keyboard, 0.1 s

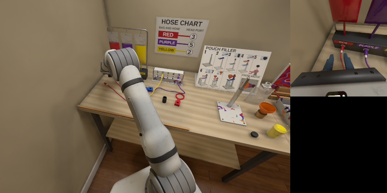R -249 562 839, -9 65 75, 100 4 8, 32. Base. Camera 649, 0 70 71, 100 0 0

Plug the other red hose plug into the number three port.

> a1 r1 s7 q4
